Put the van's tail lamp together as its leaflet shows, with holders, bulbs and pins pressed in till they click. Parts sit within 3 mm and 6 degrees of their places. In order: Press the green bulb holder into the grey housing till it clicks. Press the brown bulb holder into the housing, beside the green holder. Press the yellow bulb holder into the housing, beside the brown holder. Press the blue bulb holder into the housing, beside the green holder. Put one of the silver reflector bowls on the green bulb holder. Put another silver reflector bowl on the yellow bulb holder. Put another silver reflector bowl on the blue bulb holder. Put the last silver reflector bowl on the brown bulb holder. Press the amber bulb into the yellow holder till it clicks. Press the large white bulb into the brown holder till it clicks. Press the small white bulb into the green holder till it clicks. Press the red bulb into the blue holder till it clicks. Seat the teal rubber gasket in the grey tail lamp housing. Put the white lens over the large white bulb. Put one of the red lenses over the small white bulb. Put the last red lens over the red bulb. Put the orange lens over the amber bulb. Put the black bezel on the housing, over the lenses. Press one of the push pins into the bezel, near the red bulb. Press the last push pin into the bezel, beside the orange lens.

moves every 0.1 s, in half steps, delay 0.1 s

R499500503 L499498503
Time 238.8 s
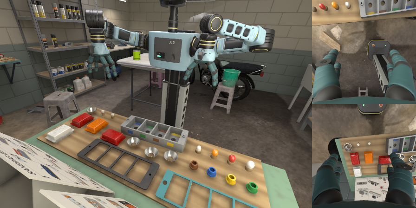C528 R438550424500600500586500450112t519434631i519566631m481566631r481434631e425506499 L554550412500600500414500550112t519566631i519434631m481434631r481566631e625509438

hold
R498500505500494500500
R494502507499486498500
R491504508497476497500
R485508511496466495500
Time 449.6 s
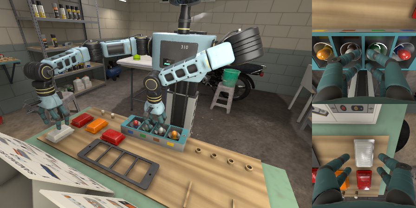C528 R397594381500600500409500542063t519460631i519540631m481540631r481460631e420530455 L504599390505599511408500538013t519514631i519485631m481487630r481512631e568510369

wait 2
R503514501500502500500 L503478501
R501530502 L508456498t500505500i500494500m500494500r500506500
R501548502 L535440485t500511500i500488500m500488500r500512500e545464496
R504554503 L565440469e576462493
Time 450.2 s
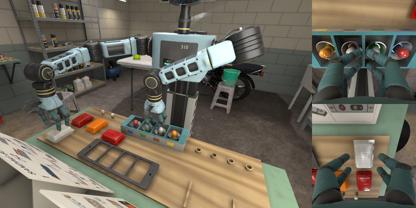C528 R397597381500600500409500542063t519460631i519540631m481540631r481460631e420531454 L504596390505599511408500538013t519515631i519486631m481486631r481514631e569509369

R504546503 L595456453i500493500e602470491
R505534502t500505500i500495500m500495500r500505500 L613472444e616484493
R504518500 L620482441e626492500
R503508501t500505500i500495500m500495500r500505500 L625486441e623500508
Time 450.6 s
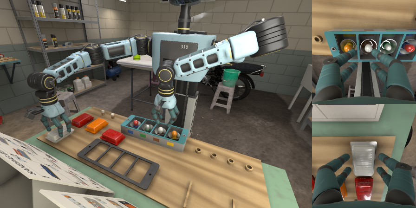C528 R397605381500600500409500542061t519461631i519539631m481539631r481461631e421534453 L517588383504599511408500538033t519524631i519475631m481475631r481525631e584503368

Rt500505500i500495500m500495500r500505500 L625488441e623504517
Rt500502500i500497500m500497500r500503500 L623488442e627514524
Rt500505499i500492499m500492499r500508499 L622488440e625534529
Rt500502500i500497500m500498500r500502500 L624488439e622546537
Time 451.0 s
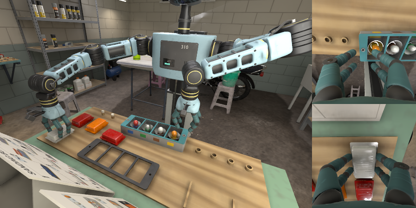C528 R397606381500600500409500542050t519467631i519534631m481534631r481466631e421535453 L537586373504599511408499538034t519525631i519475631m481475631r481525631e606503370

Rt500505499i500493499m500493499r500507499 L624490439e612552544
Rt500508499i500488498m500488498r500512498 L625490441
Ri500487498 L614492446
Rt500507499i500489498m500489498r500510498 L598496454
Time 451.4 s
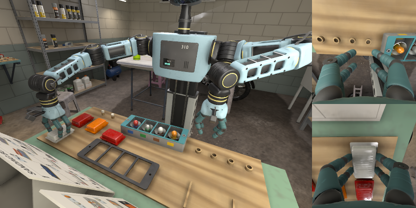C528 R397606381500600500409500542047t519468631i519532631m481532631r481468631e421535453 L557584362503599511408499538034t519525631i519475631m481475631r481525631e627511378

Rt500505500i500491499m500491499r500508499 L569506467
Rt500504500i500492499m500493499r500507499 L542516482
Ri500493499m500494499r500506499 L521516492
Rt500503499i500494499m500495499r500505499
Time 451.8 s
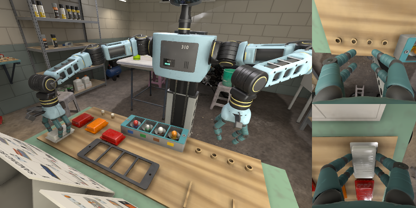C528 R397606381500600500409500542047t519468631i519532631m481532631r481468631e421535453 L570584356504599511408499538034t519525631i519475631m481475631r481525631e635516384

Ri500495499
Rr500504499
Rt500504500i500494499r500506499
Rt500505500i500492499m500493499r500507499
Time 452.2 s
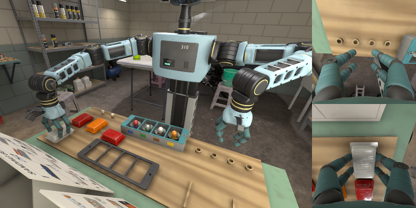C528 R397606381500600500409500542048t519468631i519532631m481532631r481468631e421535453 L571586355505599511408500538034t519525631i519475631m481475631r481525631e636516384

Rm500492499r500508499
Rt500505499
Ri500493499m500493499r500507499 L499498503
Rt500504499m500494499r500506499
Ri500494499r500505499
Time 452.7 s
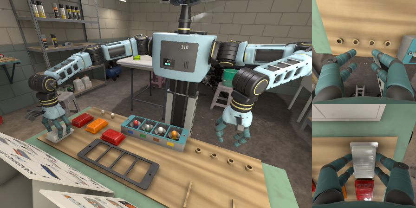C528 R397606381500600500409500542047t519468631i519532631m481532631r481468631e421535453 L571586355505599511408500538034t519525631i519475631m481475631r481525631e635516384

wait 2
R502476504
R502450504
R506416504
R517398503i500493499r500507500
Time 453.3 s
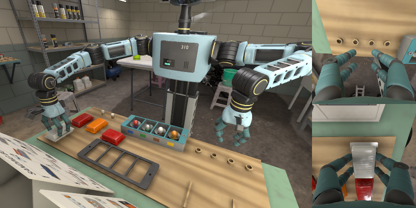C528 R397603381500600500409500543048t519468631i519532631m481532631r481468631e421534453 L571586355505599511408500538034t519525631i519475631m481475631r481525631e635516384

R551406505
R588432504
R617462504500498500500
R631484504
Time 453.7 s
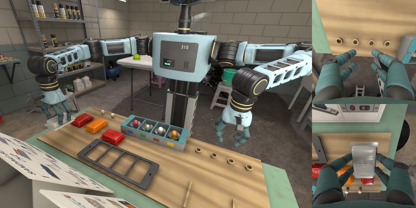C528 R404588382500600499409500542048t519468631i519532631m481532631r481468631e418528457 L571586355505599511408500538034t519525631i519475631m481475631r481525631e635516384

R638496505i500494499r500505499
R639500507501498497500
R639502507t500503500m500495499
R639502507501498497500
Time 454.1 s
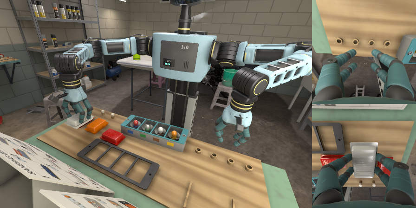C528 R426586382499600499409499542048t519468631i519532631m481532631r481468631e418528459 L571586355505599511408500538034t519525631i519475631m481475631r481525631e635516384

R640502506
R640502506502498499500t500504499m500494499r500506499
R639500505502496499500t500505499i500493499r500507499
R638502505
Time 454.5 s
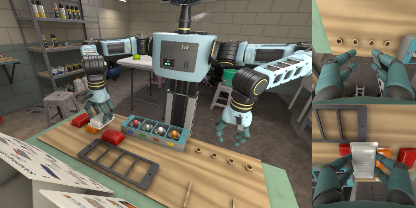C528 R449587383499600500409499541048t519468631i519532631m481532631r481468631e420529454 L571586355505599511408500538034t519525631i519475631m481475631r481525631e635516384

R638502505
R639502507
R637500508499498498500e551500434
R636500506
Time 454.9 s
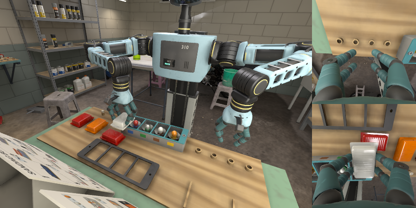C528 R472587383499600500408499539047t519468631i519532631m481532631r481468631e426530444 L571586355505599511408500538034t519525631i519475631m481475631r481525631e635516384

R636500506499498498500
R634500507
R622502506499498498500
R606506505499498498500
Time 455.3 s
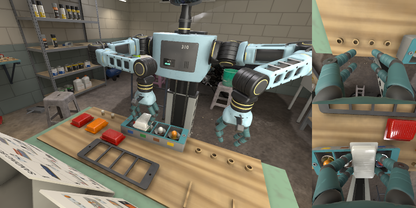C528 R495587384499600500408499538047t519468631i519532631m481532631r481468631e436530432 L571586355505599511408500538034t519525631i519475631m481475631r481525631e635516384

R573514505
R543518506
R518514505
R506508504
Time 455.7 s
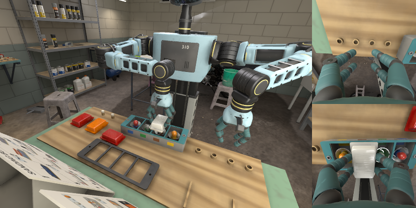C528 R510589384499600500407499538047t519468631i519532631m481532631r481468631e446532426 L571586355505599511408500538034t519525631i519475631m481475631r481525631e635516384

hold
hold
hold
hold
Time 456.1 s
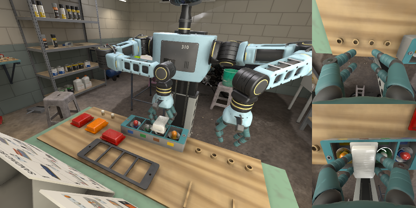C528 R511591384500600500407500538047t519468631i519532631m481532631r481468631e446532425 L571586355505599511408500538034t519525631i519475631m481475631r481525631e635516384

hold
hold
hold
R497498504
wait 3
R499504503503498492500
R497510504504498485500
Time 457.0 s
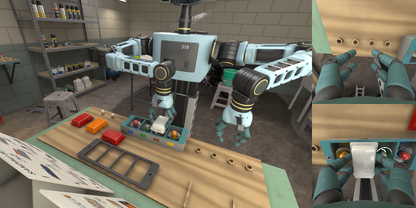C528 R510590384500600500407500538047t519468631i519532631m481532631r481468631e446532426 L571586355505599511408500538034t519525631i519475631m481475631r481525631e635516384

R497516504503498483500
R495518504502500486500
R496516502
R496512500
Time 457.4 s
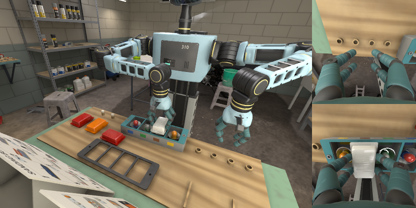C528 R510593384508600502407507537047t519468631i519532631m481532631r481468631e443535428 L571586355505599511408500538034t519525631i519475631m481475631r481525631e635516384

R493506499
R491504500
R495504503498500510500
R502508504495500518500
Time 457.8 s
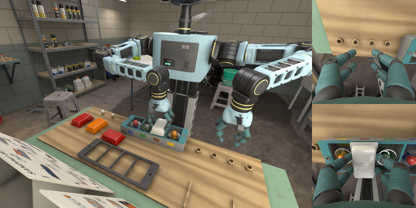C528 R510594384509600502407508537047t519468631i519532631m481532631r481468631e443536428 L571586355505599511408500538034t519525631i519475631m481475631r481525631e635516384

R504510505495500518500
R506510504497500512500
hold
hold
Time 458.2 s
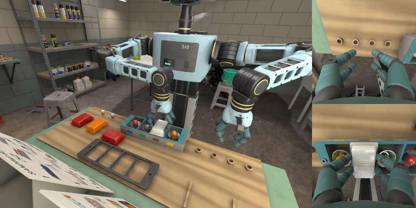C528 R510596384501600500407501537048t519468631i519532631m481532631r481468631e446535426 L571586355505599511408500538034t519525631i519475631m481475631r481525631e635516384

hold
Rt500503500i500495499m500496500r500505499
Rt500501500i500498500m500499500r500502500
Rt500499500i500501500m500501500r500499500
Rt500497500i500503500m500503500r500497500
Rt500495500i500505500m500505500r500495500
hold
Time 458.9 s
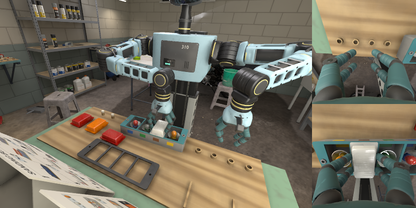C528 R510596384500600500407500537051t519467631i519534631m481534631r481467631e446535426 L571586355505599511408500538034t519525631i519475631m481475631r481525631e635516384

Rt500497500r500496500
Rr500498500
hold
hold
R499478503
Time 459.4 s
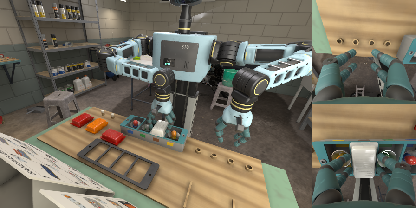C528 R510597384500600500407500537059t519462631i519538631m481538631r481462631e446535426 L571586355505599511408500538034t519525631i519475631m481475631r481525631e635516384

R493456503t500494500i500506500m500506500r500494500
R462444500t500483500i500517500m500517500r500483500
R427446495500504500500t500484500
R392464492500506500500
